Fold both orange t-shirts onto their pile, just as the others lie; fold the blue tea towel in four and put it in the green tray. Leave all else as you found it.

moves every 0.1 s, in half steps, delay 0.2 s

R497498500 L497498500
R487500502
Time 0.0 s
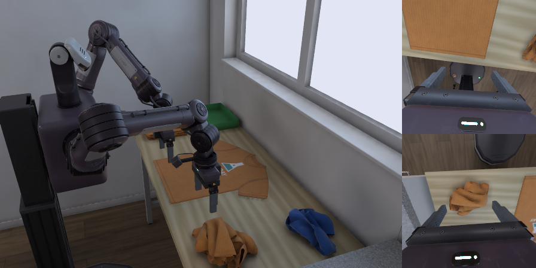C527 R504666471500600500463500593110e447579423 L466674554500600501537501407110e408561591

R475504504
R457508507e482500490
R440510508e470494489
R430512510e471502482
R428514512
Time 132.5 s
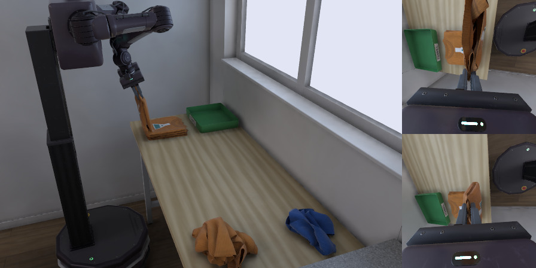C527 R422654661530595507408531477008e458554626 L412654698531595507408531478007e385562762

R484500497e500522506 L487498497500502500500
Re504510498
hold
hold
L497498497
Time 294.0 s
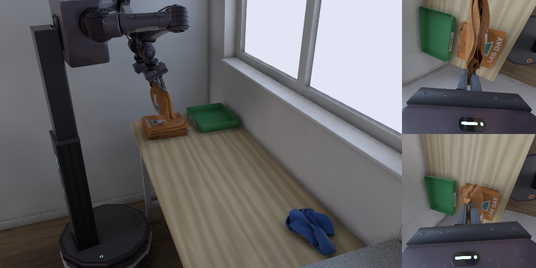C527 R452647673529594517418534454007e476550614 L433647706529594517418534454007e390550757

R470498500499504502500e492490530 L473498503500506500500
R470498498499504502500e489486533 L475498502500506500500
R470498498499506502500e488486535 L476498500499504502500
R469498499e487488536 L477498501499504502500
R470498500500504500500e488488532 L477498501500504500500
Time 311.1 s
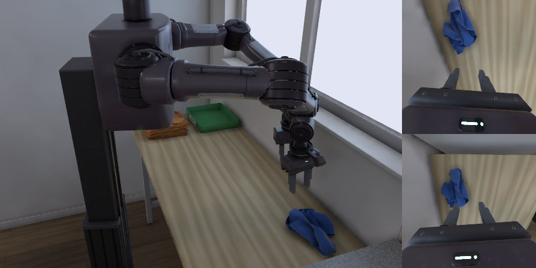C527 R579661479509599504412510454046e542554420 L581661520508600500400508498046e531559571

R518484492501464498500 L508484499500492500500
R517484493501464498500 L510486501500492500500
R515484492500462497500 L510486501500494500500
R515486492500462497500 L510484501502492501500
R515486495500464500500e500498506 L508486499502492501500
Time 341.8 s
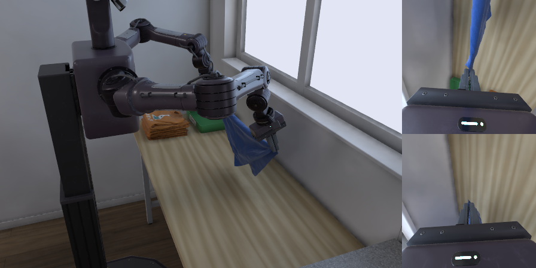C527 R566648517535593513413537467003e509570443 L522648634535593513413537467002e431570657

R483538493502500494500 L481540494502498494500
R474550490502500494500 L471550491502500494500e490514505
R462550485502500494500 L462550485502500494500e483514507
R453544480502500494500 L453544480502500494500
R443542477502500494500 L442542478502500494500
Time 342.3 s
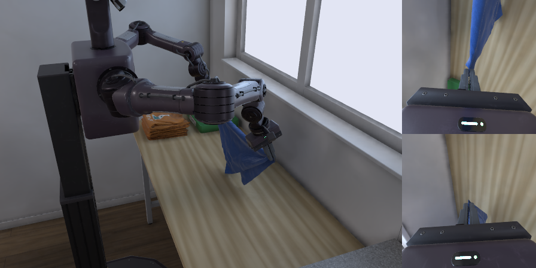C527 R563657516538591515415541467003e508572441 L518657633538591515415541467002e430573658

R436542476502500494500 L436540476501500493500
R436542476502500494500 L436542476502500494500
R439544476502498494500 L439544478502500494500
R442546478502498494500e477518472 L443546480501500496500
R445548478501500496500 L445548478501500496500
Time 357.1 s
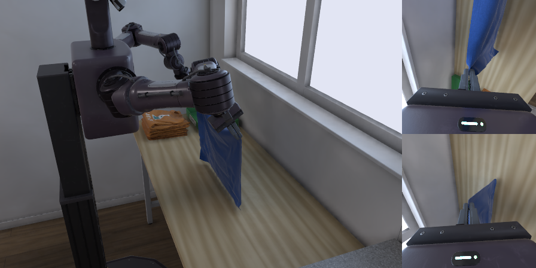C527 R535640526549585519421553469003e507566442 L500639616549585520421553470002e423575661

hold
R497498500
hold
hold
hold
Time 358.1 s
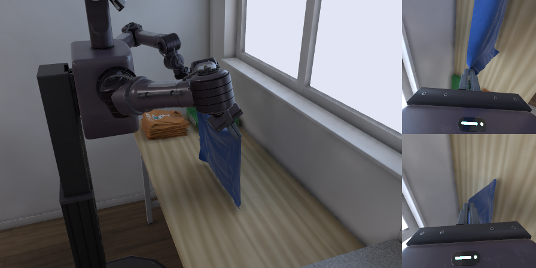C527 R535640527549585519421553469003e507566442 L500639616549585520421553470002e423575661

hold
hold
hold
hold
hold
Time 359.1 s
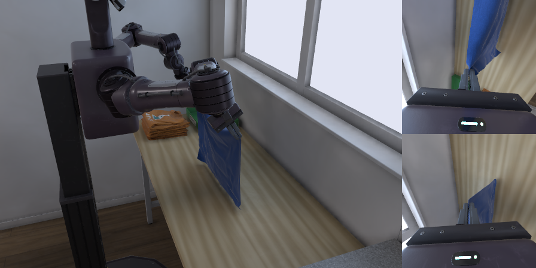C527 R535640527549585519421553469003e507566442 L500639616549585520421553470002e423575661

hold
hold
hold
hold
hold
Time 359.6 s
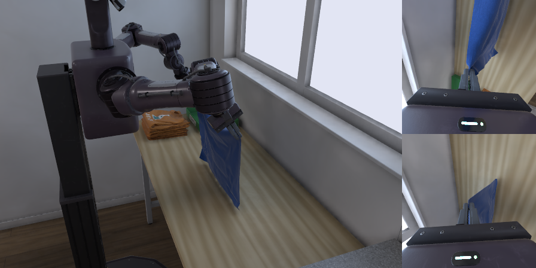C527 R535640527549585519421553469003e507566442 L500639616549585520421553470002e423575661

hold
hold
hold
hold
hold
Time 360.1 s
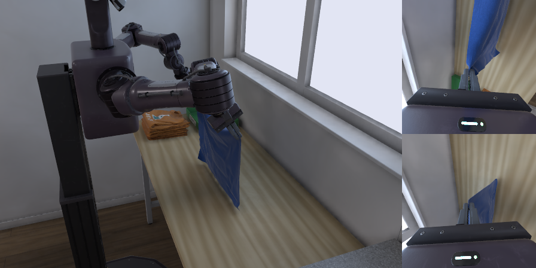C527 R535640527549585519421553469003e507566442 L500639616549585520421553470002e423575661

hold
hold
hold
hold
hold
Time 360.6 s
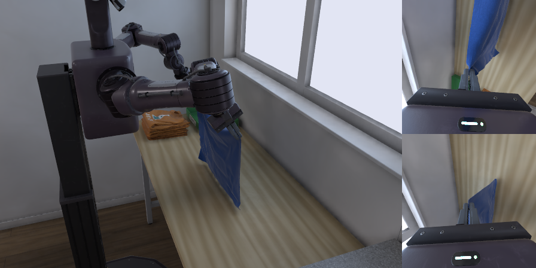C527 R535640527549585519421553469003e507566442 L500639616549585520421553470002e423575661

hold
R498494499503500497500 L498494499500500497500
R501488498502500494500 L500488500501500496500e493490502
R501480498502500491500 L499482502502500491500e489486501
R501476498505500488500 L497478503505500488500e485488502
R503474500505500488500 L497478503505500488500e485490502
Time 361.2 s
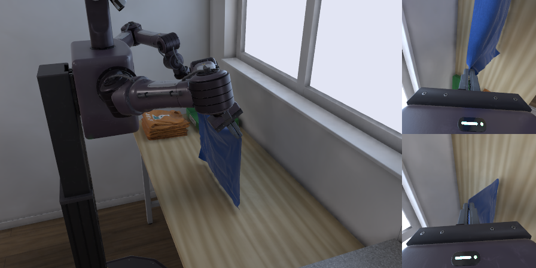C527 R535638527551583520422555470003e507566442 L501637617551584520422555470002e422575661

R503474500505500488500 L500478503503500487500e487490499
R503480500504500490500 L502484501502500491500e487494502
R502486501504500493500 L502488501502500494500e490492502
R500492500 L500492500e500496500
hold
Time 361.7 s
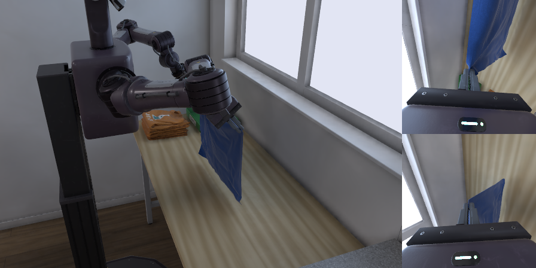C527 R536632527560577523428564472003e505565439 L501632618560577523428564472002e417571661

hold
hold
hold
hold
hold
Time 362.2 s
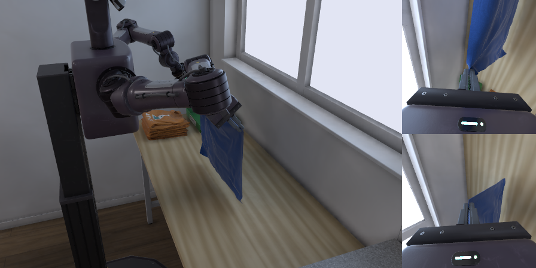C527 R536632527560577524428564473003e505565439 L501632618560577523428564472002e417571661

hold
B496500501
B483500503
B468500505
B457499506
B454499507
B459500506
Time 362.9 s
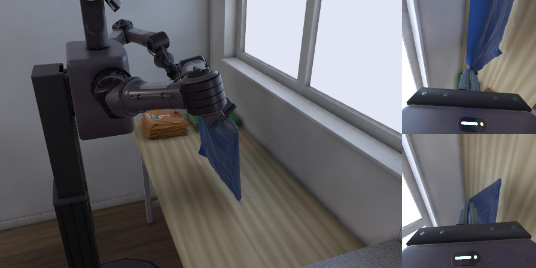C527 R529633525559577524428564472003e499565438 L493633616559577523428563471002e409571659

L506502502500500500500 B473500504
hold
hold
hold
L501500498
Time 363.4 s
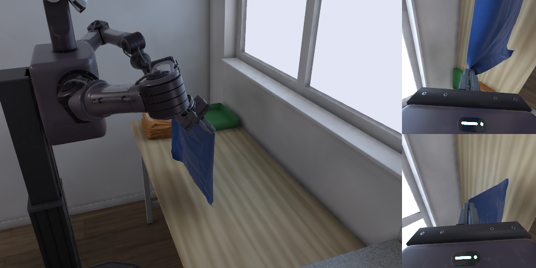C527 R513632521559576525429565471003e485565433 L476632612559577524429564470002e391571653

hold
hold
R491494498
hold
hold
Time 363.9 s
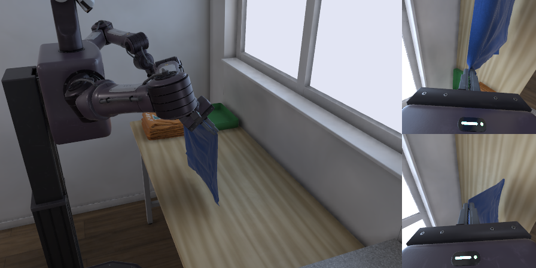C527 R513631521560576525430565471003e485565433 L476631611560576524430564470002e391571653

hold
hold
hold
R494496498
hold
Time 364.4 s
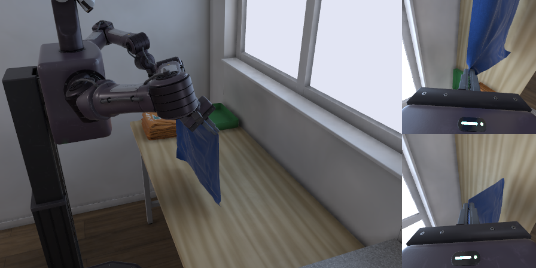C527 R514632522559577525429564471003e485565433 L477632612559577524429564470002e391571653

hold
hold
hold
hold
hold
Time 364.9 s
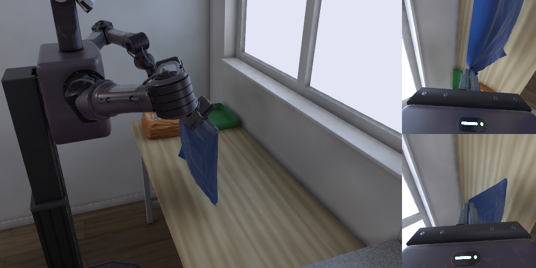C527 R514632522559577525429564471003e485565433 L477632612559577524429564470002e391571653

hold
hold
hold
hold
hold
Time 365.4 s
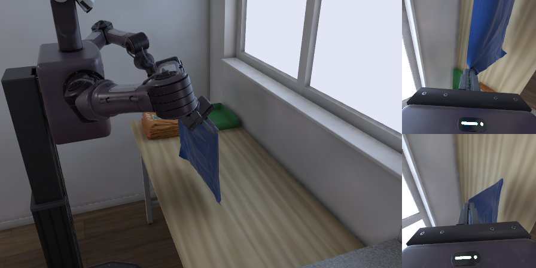C527 R514632522559577525429564471003e485565433 L477632612559577524429564470002e391571653

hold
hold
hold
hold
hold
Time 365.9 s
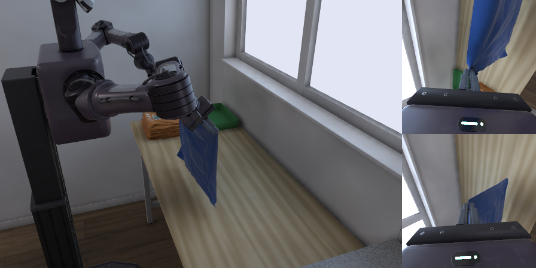C527 R514632522559577525429564471003e485565433 L477632612559577524429564470002e391571653

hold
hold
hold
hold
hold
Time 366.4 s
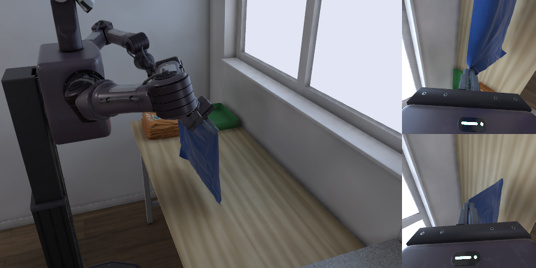C527 R514632522559577525429564471003e485565433 L477632612559577524429564470002e391571653

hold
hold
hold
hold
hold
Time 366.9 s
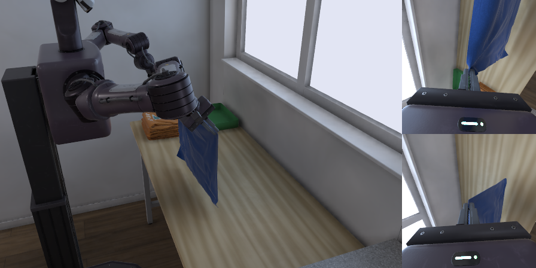C527 R514632522559577525429564471003e485565433 L477632612559577524429564470002e391571653

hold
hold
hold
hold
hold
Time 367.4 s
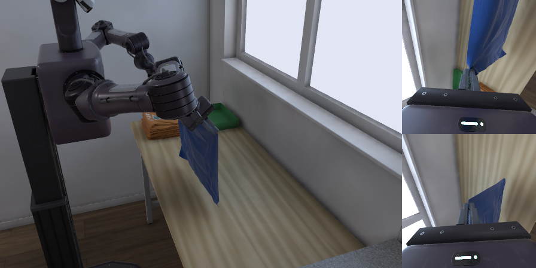C527 R514632522559577525429564471003e485565433 L477632612559577524429564470002e391571653

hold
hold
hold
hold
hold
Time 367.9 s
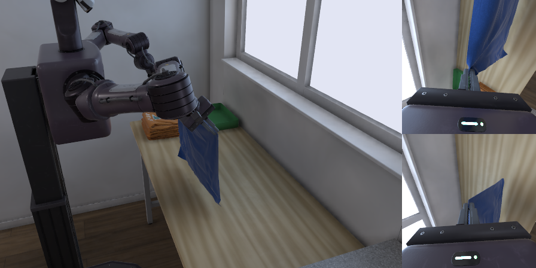C527 R514632522559577525429564471003e485565433 L477632612559577524429564470002e391571653

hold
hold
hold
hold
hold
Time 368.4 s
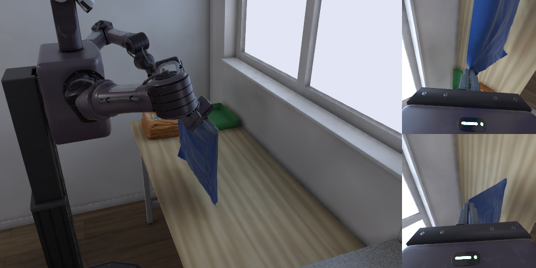C527 R514632522559577525429564471003e485565433 L477632612559577524429564470002e391571653

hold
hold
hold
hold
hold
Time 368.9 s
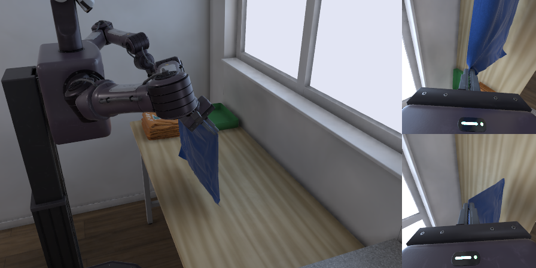C527 R514632522559577525429564471003e485565433 L477632612559577524429564470002e391571653

R498504499 L498504499
R498512499500502500500 L500512500
R500520497 L504520501501502498500
R500526497500502500500 L509524502501504498500
R503526500500504500500 L514526505500504500500
R510524504499502502500 L522522509499502502500
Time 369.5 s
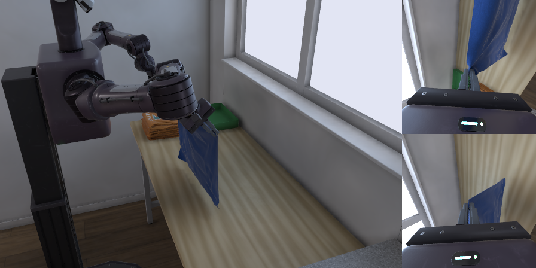C527 R514635521559577524429564472003e486566434 L478636612560576524429564471002e391573653

R532522512497502503500 L538520515
R551522518499500504500 L551522518499500504500
R558526522498500506500 L557526520498500506500
R557530520498500506500e516508527 L557530520498502506500
R554534521498500506500e516508527 L554534521498502506500e542502492
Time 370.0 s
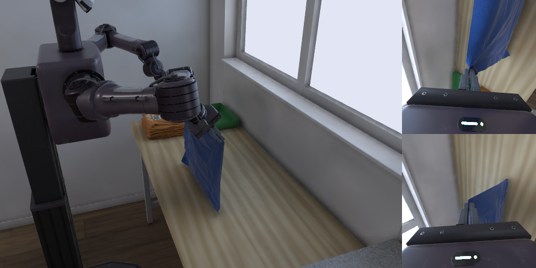C527 R523642525557579522426562472003e489570439 L488642616557579523427562471002e397576652

R552540519499500507500e518514531 L551540521498500506500
R552544519499500507500 L552542519498500506500
R552546519498500506500 L551546518498500506500
R549548520499500504500 L551548518498500506500
R548550518499500504500 L548550518498500506500
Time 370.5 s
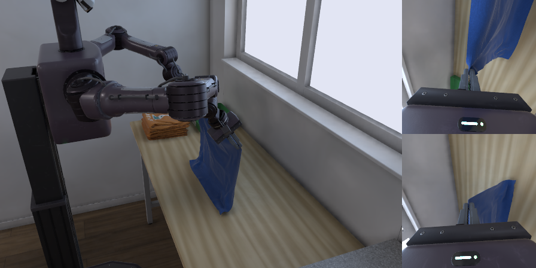C527 R539654531552583520422555470003e494573448 L503654622552583520423556470002e409578650

R546552517499500504500 L545550518499500504500
R544550517499500504500 L544550517499500504500
R542548516499500504500e512524547 L542548516499500504500
R541548514499500504500e509520550 L542548516497500503500
R539546513499500504500 L541546514497500503500
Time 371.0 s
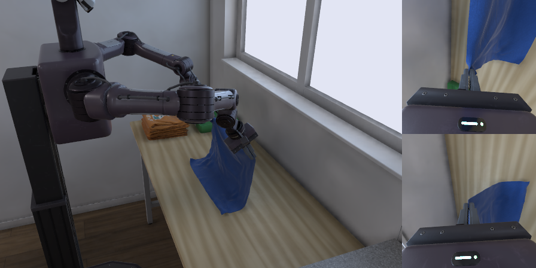C527 R552668536548586518420551469003e498580459 L517668627547586519420551469002e421584644

R538544515 L538542515e543520469
R536542513500500503500 L536542513500500503500e547518464
R532540512 L532540512
R525532508499500502500 L525530508
R517518507 L516518506500500500500
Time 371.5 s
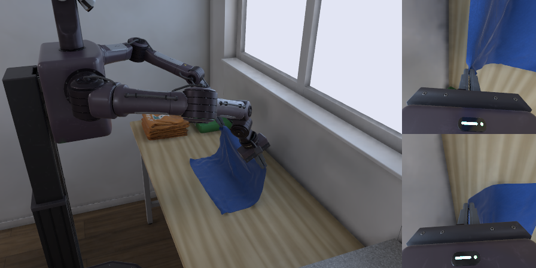C527 R564682540544588517418547469003e499588470 L529682632544588517418548469002e432590637

R506508502500500500500 L506510502
hold
hold
hold
hold
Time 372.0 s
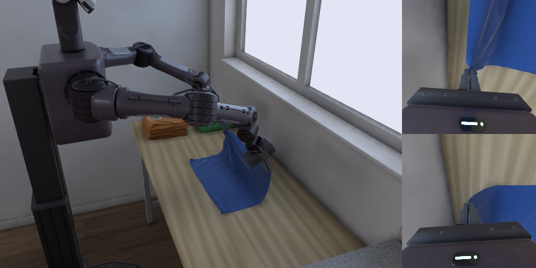C527 R567686542544588517418547468003e499590474 L532686633544588517418547468002e434592634

hold
hold
hold
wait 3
R487498494501500498500 L487498494
R475500489501500496500 L474498490500500497500
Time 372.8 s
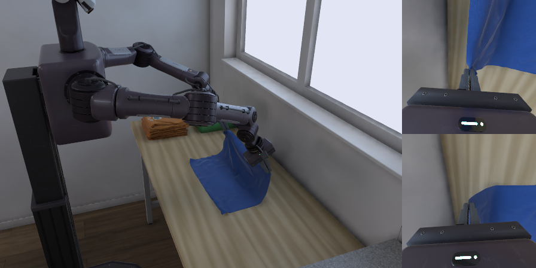C527 R567686542544588517418547468003e499590474 L532686633544588517418547468002e434591634

R463498481502500494500 L461498484502500494500
R453498477504500493500 L451498480504500493500
R448502478504500490500e496496462 L446502477502500491500
R448510478504500490500 L448508478504500490500
R449520476504500490500 L449520479504500490500
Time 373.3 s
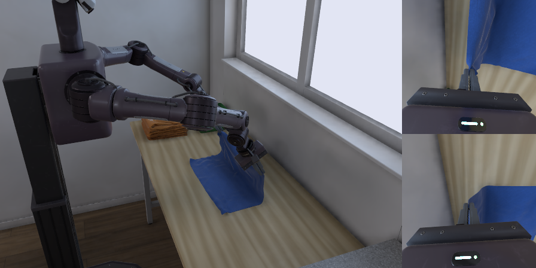C527 R559686538548585519420552469003e498589465 L523686629548586519420552469002e427591640

R449530476504500490500 L448530478504500490500
R449536479505500488500 L448536478505500488500
R451538480505500488500 L452538479505500488500e481518507
R452538479504500490500 L453538480504500490500e487518502
R456536480505500491500 L458536481504500490500e492516501
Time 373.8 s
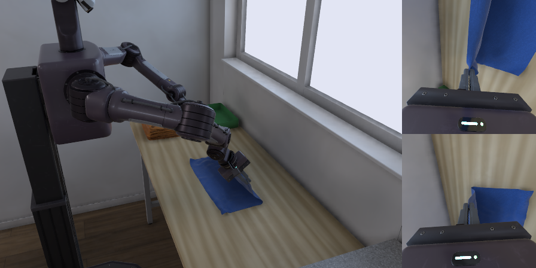C527 R544694532558579522427562472003e496592454 L508694623557579522426561472002e416595646

R459538483504500493500e489534485 L459538483504500490500
R461540484502498491500e486542482 L464540484502500491500
R464540484502498491500e485542484 L465540485501500493500e493532496
R465538485504500493500e485540490 L468536485502500494500e488536495
R469532486e487534494 L472532489502500494500e492532493
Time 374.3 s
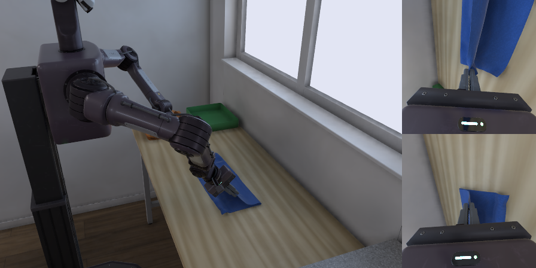C527 R534704527563574524431567473003e494599450 L499704619563574524431567473002e414599646

R474528488501500496500e490528499 L477530490502502494500e495528493
R477526490e490526499 L478526491e492528493
R480524493501500498500e489526498 L483522493e494522495
R487516494e493518499 L487516497
R491510495e497510503 L491510495
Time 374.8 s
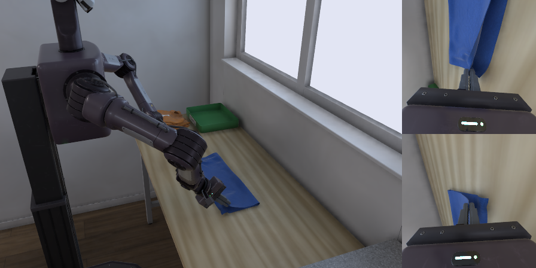C527 R526713525565571525433570474003e490608448 L492713616566571525434570474002e411607645

Re499504502 L495504496
hold
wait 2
R496500499 L497500500500498500500
R494500498501500498510 L494500500500498500510
R493500496501500498504 L494500498501500498504
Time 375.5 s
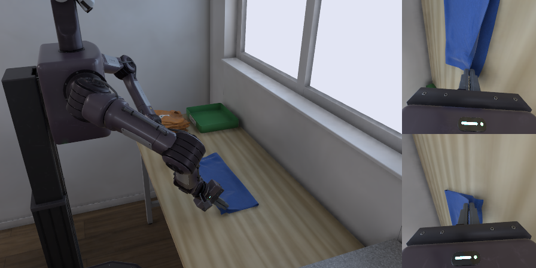C527 R525715524565571525434570474003e489610448 L491715616566571525434570474002e411609644

R494498498501500498507 L494498498501500498507
R494498498
R496496499498500499511 L496496499500500500504
R498494499 L496494499
R498494499500500500512 L497494500500500500506
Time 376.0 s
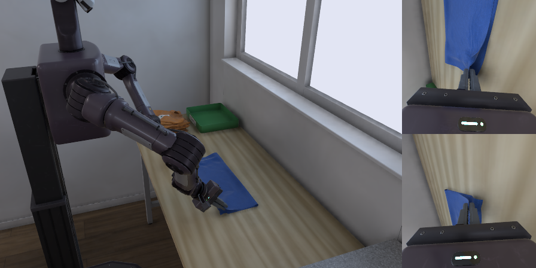C527 R524715523566571526434571475003e489610448 L490715615566571526434571474003e411609644

R498494499 L498494499
R496494499 L497494497
R484492494500500503500 L487492494500500503500
R472492489498500506504 L472490489498500506504
R464488487496500507500 L462486485496500507500
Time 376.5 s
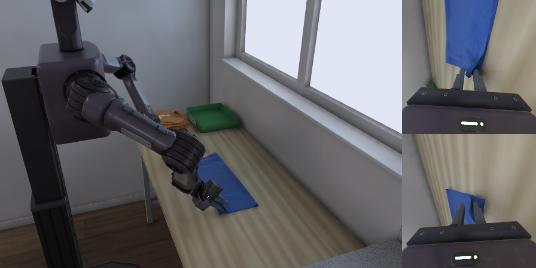C527 R523714523566571525434571474020e489609446 L489714615565571526434570474020e409608645

R459482486496500510511 L461482484496500510510
R460470488495500514500 L466472478495500514500
R465460491493500517505 L471460475493500517506
R474458493494500516500e494482476 L480458477494500516500
R481464497495500512500 L486464482495500512500e496486505
